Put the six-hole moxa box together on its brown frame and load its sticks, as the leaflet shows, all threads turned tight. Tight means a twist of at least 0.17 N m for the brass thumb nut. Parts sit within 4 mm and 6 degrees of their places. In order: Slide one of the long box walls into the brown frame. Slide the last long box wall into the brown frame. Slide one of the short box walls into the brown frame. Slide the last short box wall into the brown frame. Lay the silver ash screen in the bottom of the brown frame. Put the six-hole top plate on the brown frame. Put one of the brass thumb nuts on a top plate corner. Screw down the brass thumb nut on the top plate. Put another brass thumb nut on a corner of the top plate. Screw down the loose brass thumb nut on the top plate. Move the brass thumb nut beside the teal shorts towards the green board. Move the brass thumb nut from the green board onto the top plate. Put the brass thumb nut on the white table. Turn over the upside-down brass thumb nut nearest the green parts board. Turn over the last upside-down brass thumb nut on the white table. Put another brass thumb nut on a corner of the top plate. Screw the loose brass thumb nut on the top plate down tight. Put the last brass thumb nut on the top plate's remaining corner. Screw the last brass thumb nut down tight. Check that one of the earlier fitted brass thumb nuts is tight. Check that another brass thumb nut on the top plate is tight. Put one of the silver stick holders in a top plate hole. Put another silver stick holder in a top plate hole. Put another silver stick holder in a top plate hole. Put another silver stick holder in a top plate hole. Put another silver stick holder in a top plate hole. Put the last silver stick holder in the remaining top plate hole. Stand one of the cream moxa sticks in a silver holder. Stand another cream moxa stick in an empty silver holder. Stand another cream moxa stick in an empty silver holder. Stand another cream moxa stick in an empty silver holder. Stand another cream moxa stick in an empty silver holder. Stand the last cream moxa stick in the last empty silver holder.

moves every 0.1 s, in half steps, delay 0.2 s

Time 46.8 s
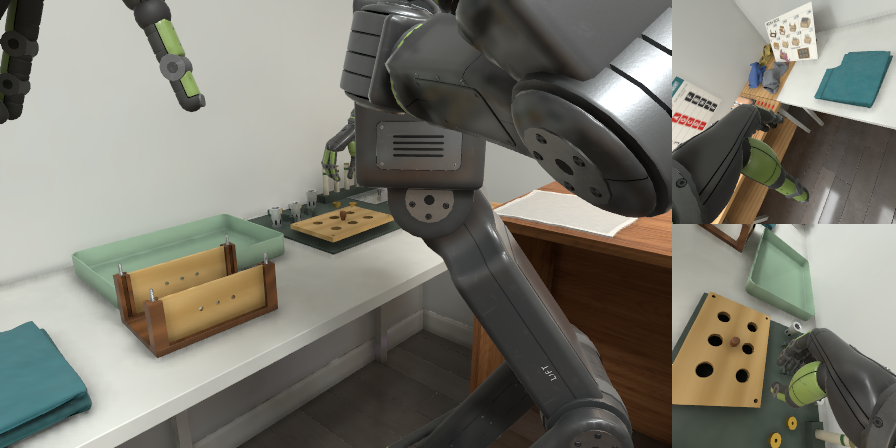C518 R500575585499600502408500461025t515527624i521567626m504567625r487567622l472568609e576492562 L457505333500600500599500511096t515512623i521394624m504394625r487393622l472396602e532507310

R547502559500538500500
R547500559500536500500
R548500557502536499500
R551502555502538499500
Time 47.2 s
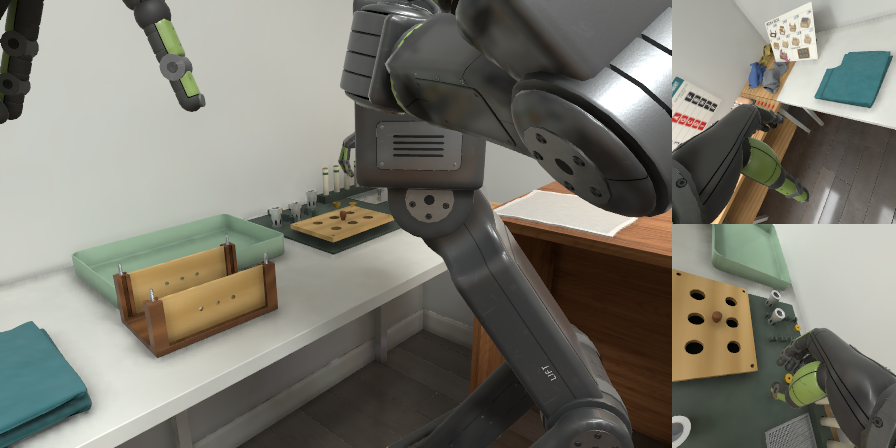C518 R511575599499600501401499489025t515527624i521567626m504567625r487567622l472568609e580492559 L457505333500600500599500511096t515512623i521394624m504394625r487393622l472396602e532507310

R551504553502536499500e520510486
R552502550500536500500e517514489
R551502549500538500500e515512490
R552504548502538499500e518514487
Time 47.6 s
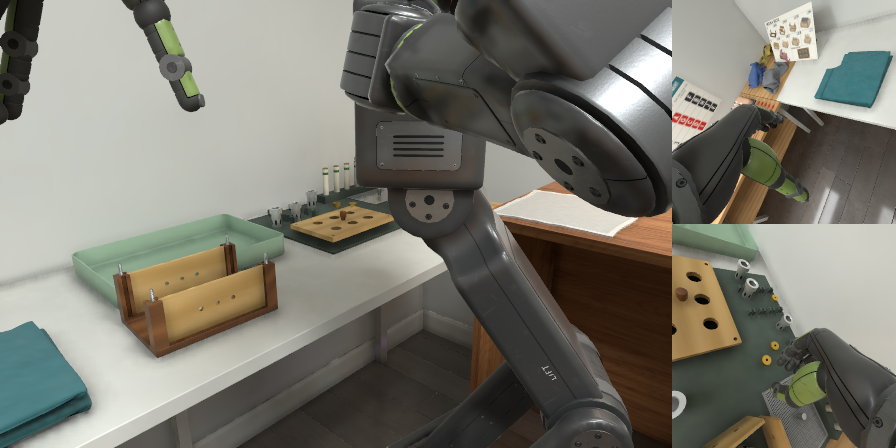C518 R523576612499600501401499517025t515527624i521567626m504567625r487567622l472568609e584492556 L457505333500600500599500511096t515512623i521394624m504394625r487393622l472396602e532507310

R553504545502536499500e514510488
R555506544500536500500e506504495
R556508542500538500500e506504495
R546508535500532500500e506510495
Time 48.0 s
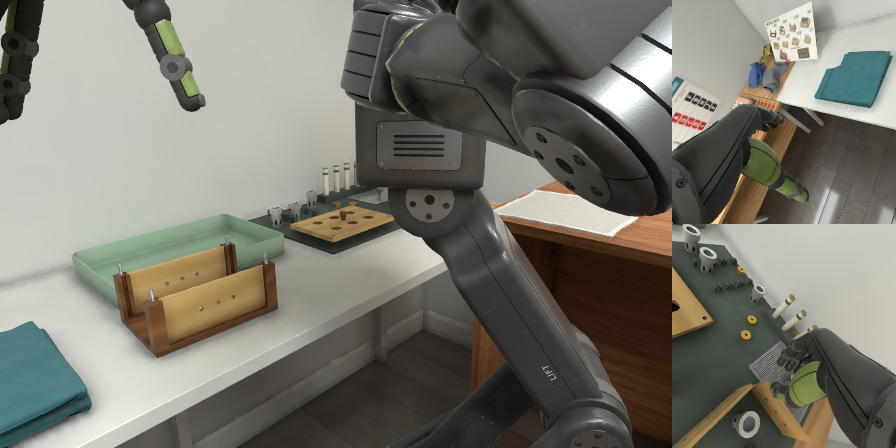C518 R535577622499600501410499544025t515527624i521567626m504567625r487567622l472568609e587495554 L457505333500600500599500511096t515512623i521394624m504394625r487393622l472396602e532507310

R537510526502524499500e505514497
R523510515502516499500
hold
hold
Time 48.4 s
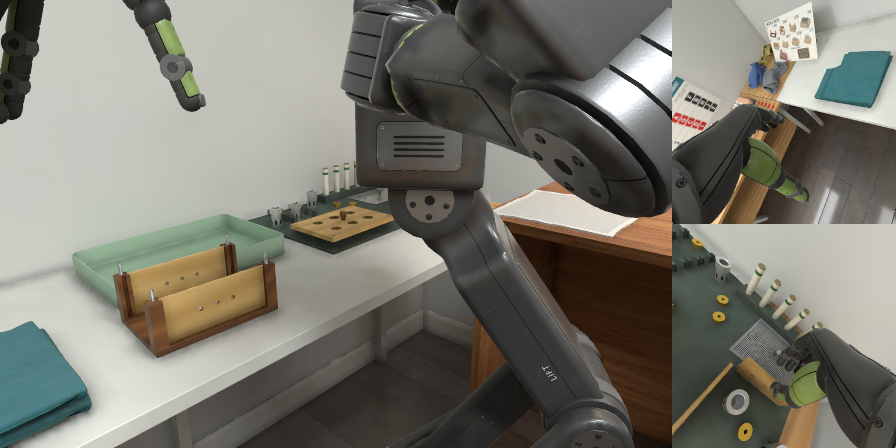C518 R545580630499600501423498563025t515527624i521567626m504567625r487567622l472568609e588498553 L457505333500600500599500511096t515512623i521394624m504394625r487393622l472396602e532507310

hold
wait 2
R495498498
hold
hold
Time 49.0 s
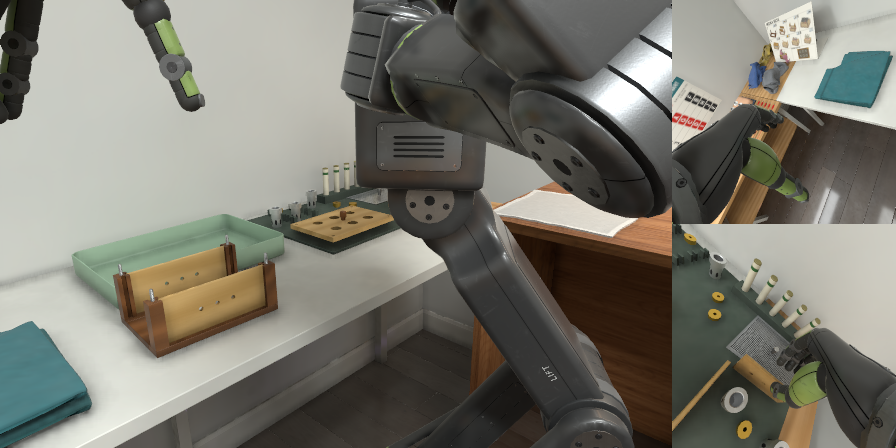C518 R545580630499600501423498564025t515527624i521567626m504567625r487567622l472568609e588498553 L457505333500600500599500511096t515512623i521394624m504394625r487393622l472396602e532507310

hold
R500508500
R500518500498500501500
R500526500
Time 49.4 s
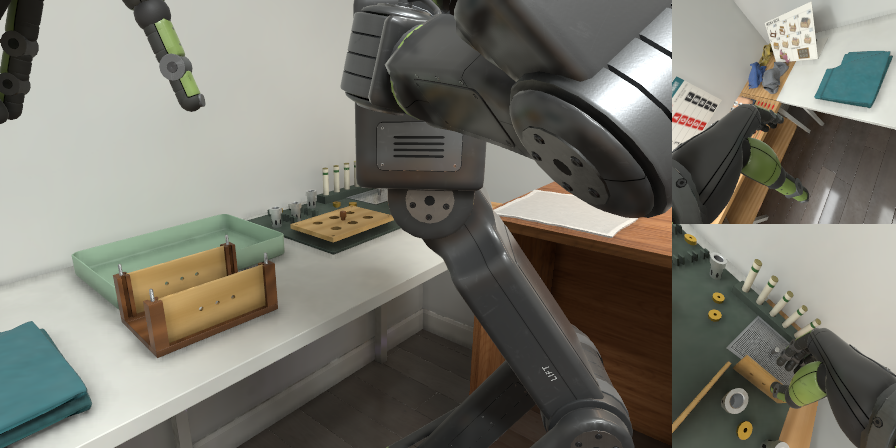C518 R545580630499600501423498564025t515527624i521567626m504567625r487567622l472568609e588497553 L457505333500600500599500511096t515512623i521394624m504394625r487393622l472396602e532507310

R500532500
R498534501
R497530499e499530498
R497516499e504522494
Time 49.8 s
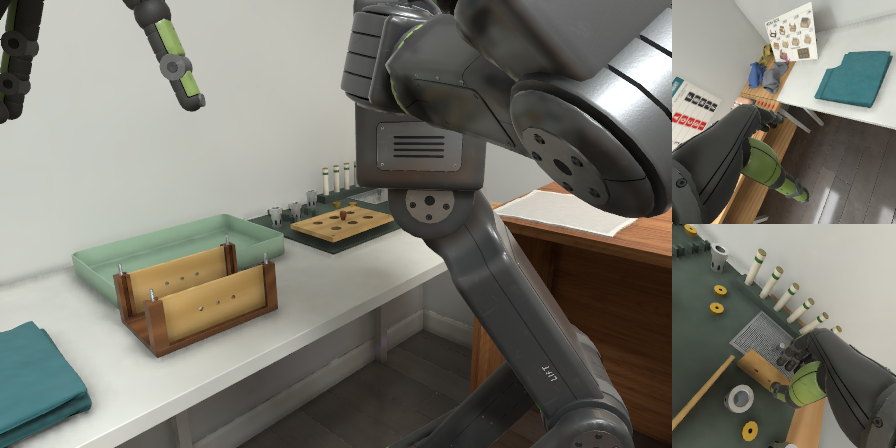C518 R546587630499600500423499564025t515527624i521567626m504567625r487567622l472568609e587502554 L457505333500600500599500511096t515512623i521394624m504394625r487393622l472396602e532507310

R499504498e503508496
hold
Rt500505500i500493500m500495500r500495500l500494500
hold
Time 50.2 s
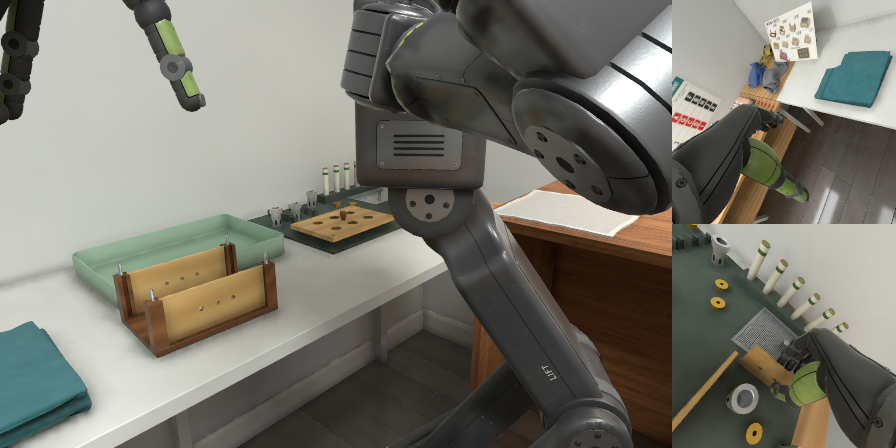C518 R546590630499600501423499564025t515527624i521567626m504567625r487567622l472568609e587506554 L457505333500600500599500511096t515512623i521394624m504394625r487393622l472396602e532507310

Rt500505500i500493499m500495500r500494500l500494500
Rt500504500i500493499m500495500r500494500l500494500
Rt500504500i500494500m500495500r500494500l500494500
Rt500504500m500495500r500494500l501494500
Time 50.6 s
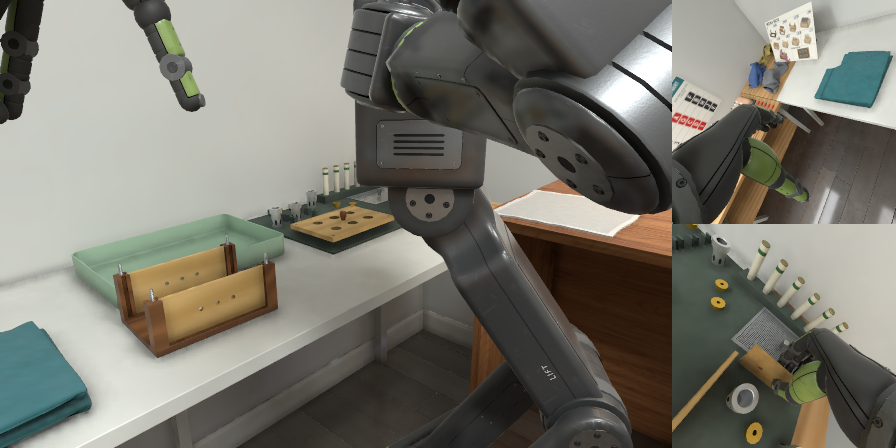C518 R546590630499600501423499564013t515532624i521559625m504561625r487561622l472562610e587506554 L457505333500600500599500511096t515512623i521394624m504394625r487393622l472396602e532507310

Rt500505500i500495500m500495500r500494500l501494500
Rt500500499i500499500m500495500r500495500
Rt500499500m500495500
Rt500506498i499495498m500500499r500496500l500497500
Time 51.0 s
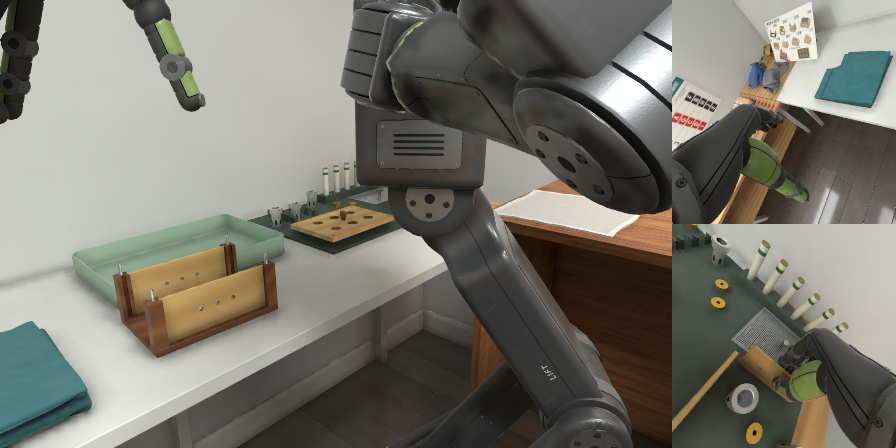C518 R546590630499600501423498564004t515535625i522555626m504555625r487553622l473554610e587506554 L457505333500600500599500511096t515512623i521394624m504394625r487393622l472396602e532507310

Rt501511497i499493498m500500499
Rt501514496i499492498
Ri500492497m500499499r501497498
Rr501496498
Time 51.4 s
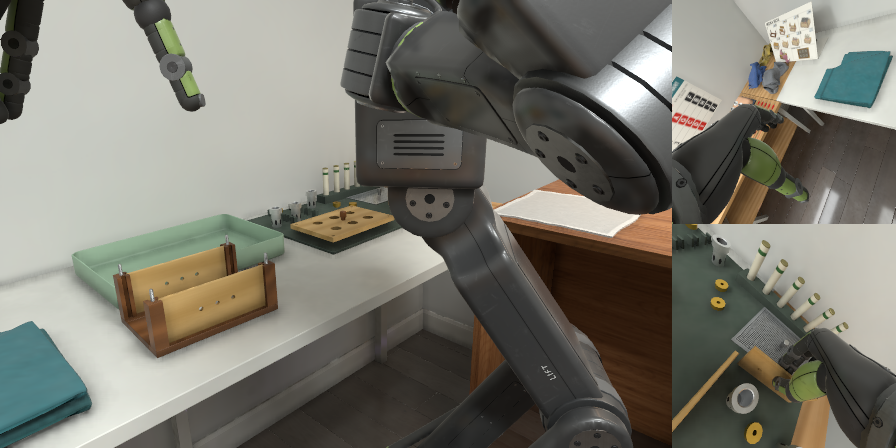C518 R546590630499600501423499564002t515536624i521554626m504553625r487550623l472551610e587506554 L457505333500600500599500511096t515512623i521394624m504394625r487393622l472396602e532507310

hold
Rr500497499
hold
R497494499
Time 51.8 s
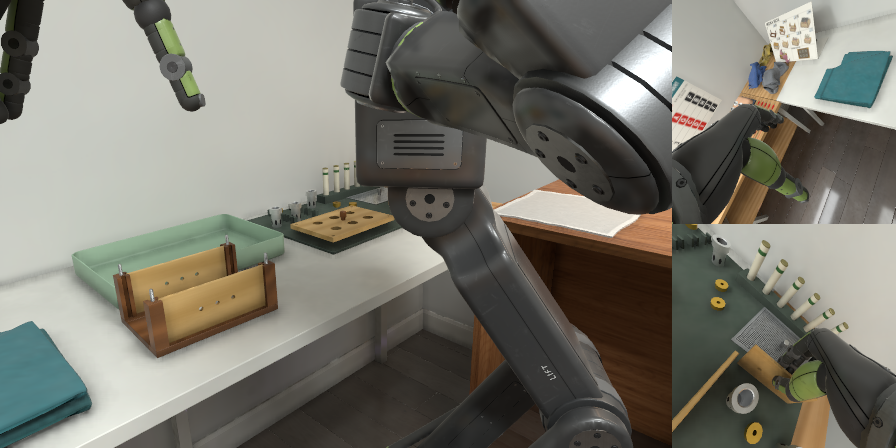C518 R546590630499600501423499564002t516536624i522554626m504553624r487549622l473550610e587506554 L457505333500600500599500511096t515512623i521394624m504394625r487393622l472396602e532507310

R497476499t500510497i499493497
R494458496
R466456481500494500500t499509497
R436464465500486500500i499493498m500500501
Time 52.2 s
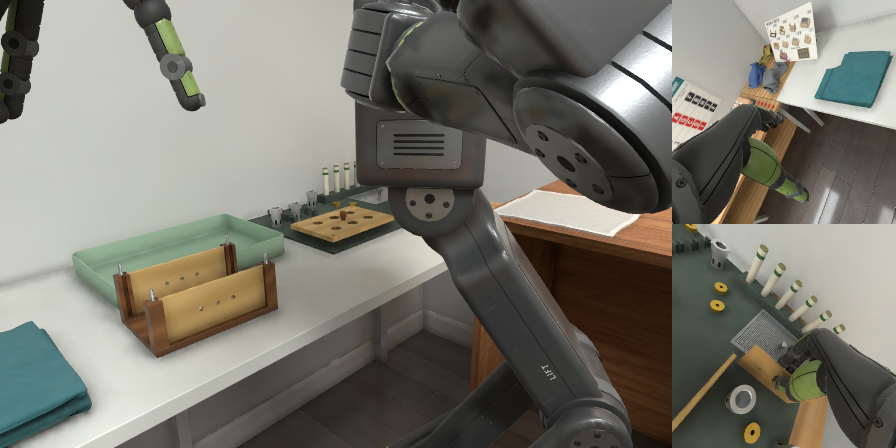C518 R545587630498600501423498564002t516536624i522554626m504553624r487549622l473550610e587505554 L457505333500600500599500511096t515512623i521394624m504394625r487393622l472396602e532507310

R419470453500480500500t499508498
R414474447500478500500
R412476443500478500500m500500499
R412478439500478500500
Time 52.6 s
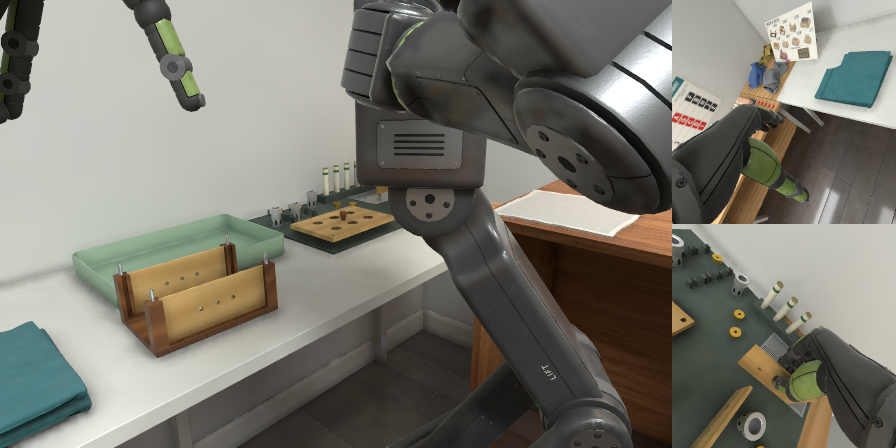C518 R532580621498600501416498555002t516536625i522554626m504553625r487549622l473550610e588497554 L457505333500600500599500511096t515512623i521394624m504394625r487393622l472396602e532507310

R415480437500478500500
R417480436500480500500e477466511
R416480434498480501500e473468513
R419482431498478501500
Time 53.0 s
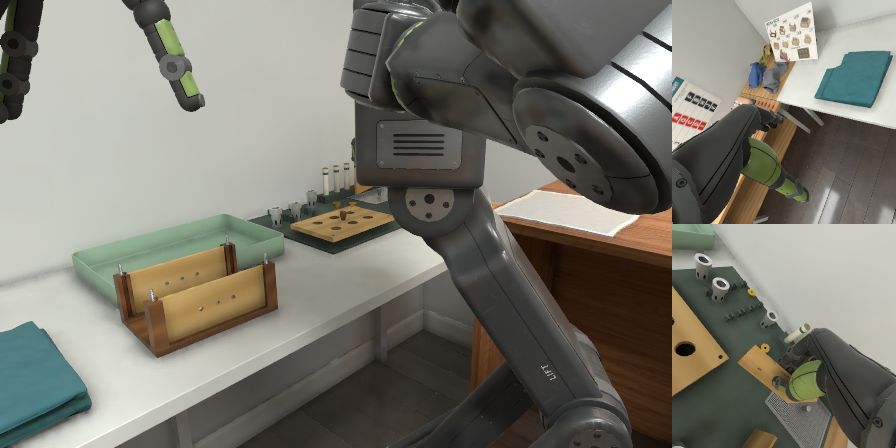C518 R513575608499600501408498540002t516536625i522554626m504553624r487549622l473550610e584490556 L457505333500600500599500511096t515512623i521394624m504394625r487393622l472396602e532507310

R421482430500478500500
R425484428500480500500
R425484425500480500500
R427484424500478500500
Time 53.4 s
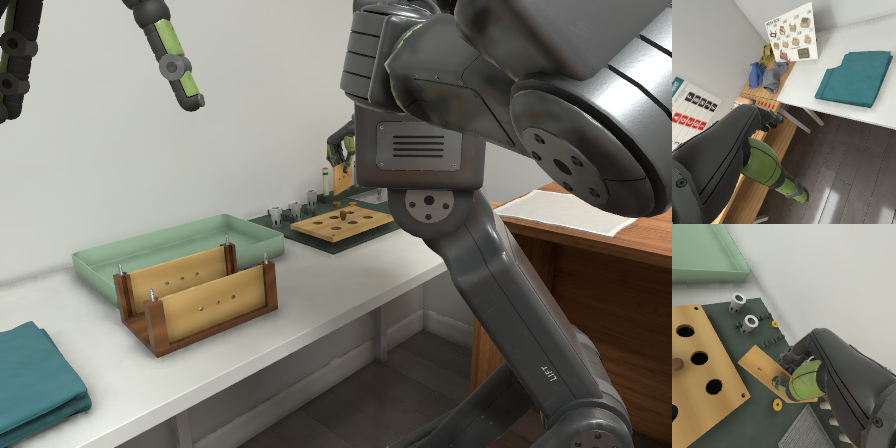C518 R496571592498600501403498525002t516536625i522554626m504553624r487549622l473550610e578484559 L457505333500600500599500511096t515512623i521394624m504394625r487393622l472396602e532507310

R429486423498478501500
R430486421498480501500
R434486419500480500500
R434488416500480500500
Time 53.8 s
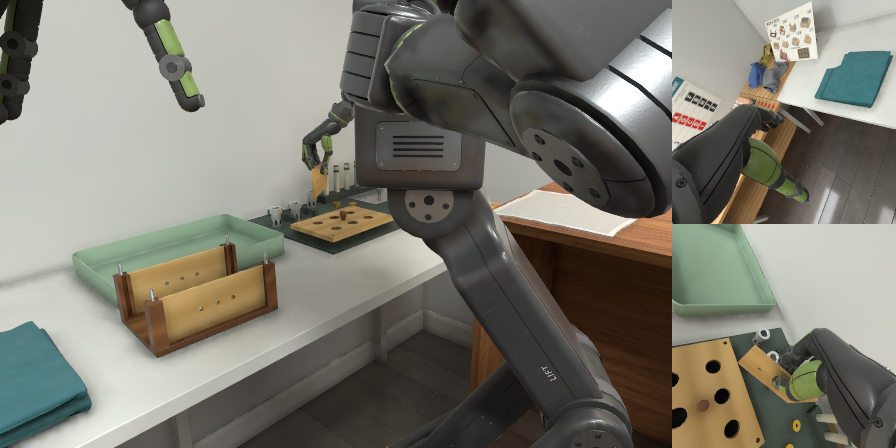C518 R480568575498600500400498508002t516536625i522554626m504553624r487549622l473550610e570483563 L457505333500600500599500511096t515512623i521394624m504394625r487393622l472396602e532507310

R436488415498480501500
R438488415498480501500
R441488415501480502500
R442488413501480502500
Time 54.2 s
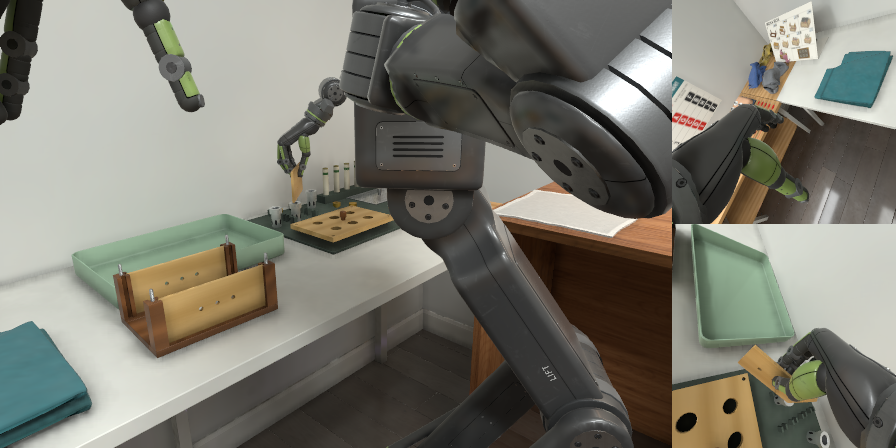C518 R466566556498600499400498493002t516536625i522554626m504553624r487549622l473550610e562489567 L457505333500600500599500511096t515512623i521394624m504394625r487393622l472396602e532507310

R443488412500482500500
R443488412500482500500
R445490411500482500500
R449490409498482501500e414558498
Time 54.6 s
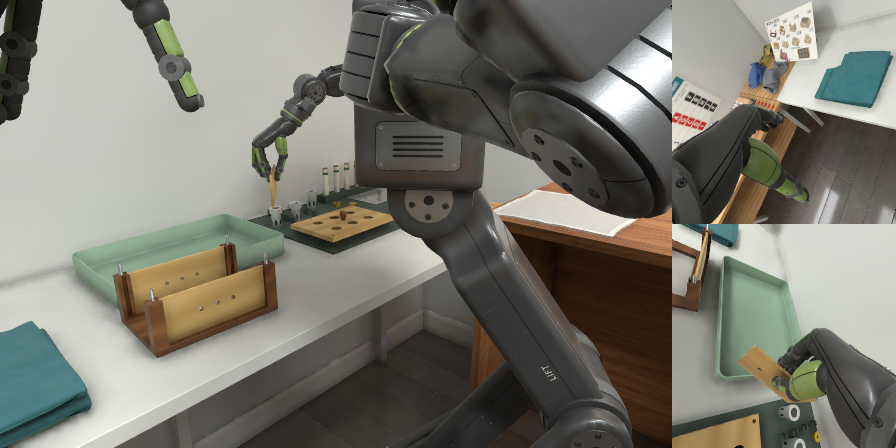C518 R454563536498600499402498478002t516536625i522554626m504553624r487549622l473550610e549502572 L457505333500600500599500511096t515512623i521394624m504394625r487393622l472396602e532507310

R452492408498480501500e408550489
R453490409500480500500
R455492408500482500500t498508497
R454492407500484500500
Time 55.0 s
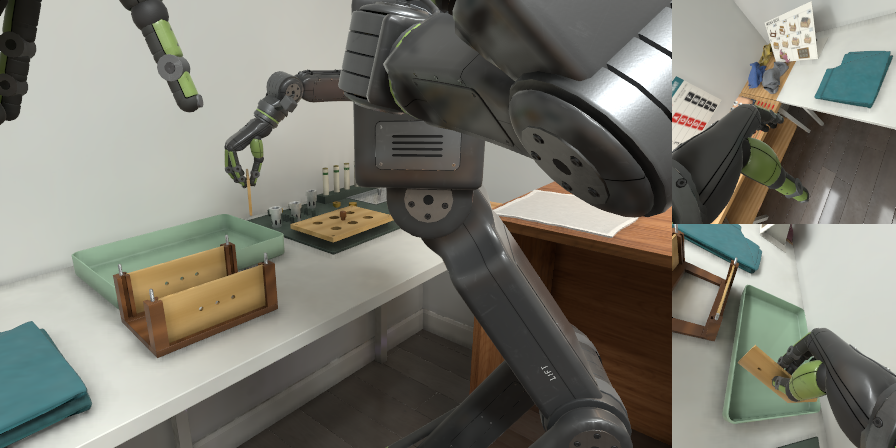C518 R443561516498600499407498464002t516536625i522554626m504553624r487549622l473550610e530515571 L457505333500600500599500511096t515512623i521394624m504394625r487393622l472396602e532507310

R456492406501484502500
R458492405501482502500
R460492406498482501500
R462494405498484501500
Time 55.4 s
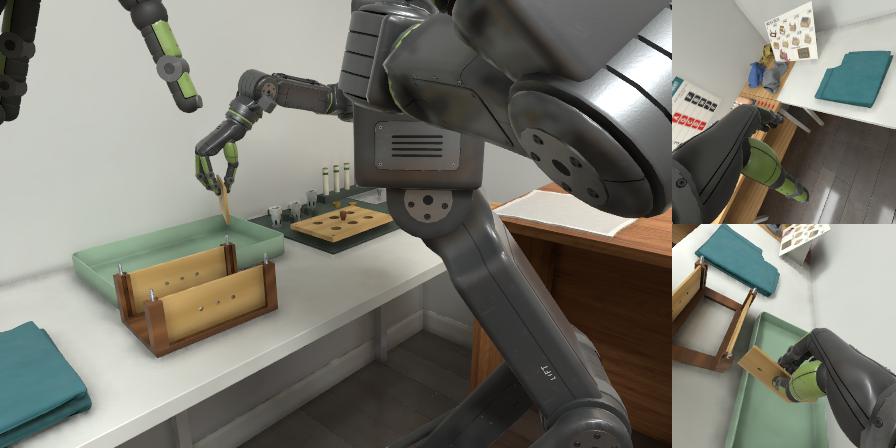C518 R433560495498600499412498452003t515536624i522553626m504553624r487549622l473550610e509525564 L457505332500600500599500511096t515512623i521394624m504394625r487393622l472396602e532507310

R464494404500484500500e417506440
R466494403500482500500
R467496405499484503500
R468498402499484503500
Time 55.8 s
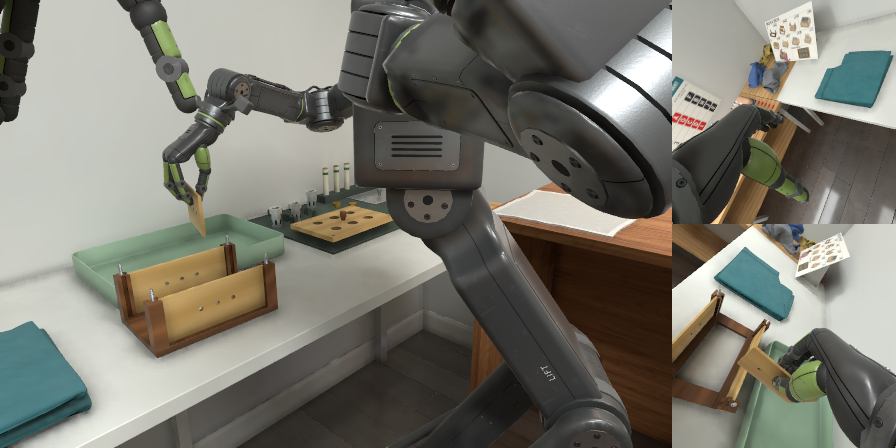C518 R425558473499600499419499441003t515536624i522553626m504553624r487549622l473550610e489529551 L457505332500600500599500511096t515512623i521394624m504394625r487393622l472396602e532507310

R469498404498484501500
R470500403498484501500
R471502405498484501500
R475508408499486503500
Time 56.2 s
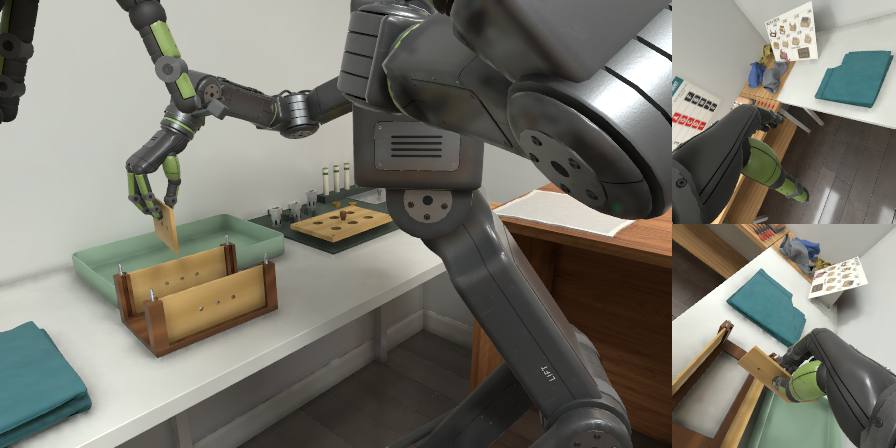C518 R417559451499600498427498432003t515536624i522553626m504553624r487549622l473550610e475530535 L457506332500600500599500511096t515512623i521394624m504394625r487393622l472396602e532507310

R481514425499488503500
R486516449498492501500
R493512477
hold
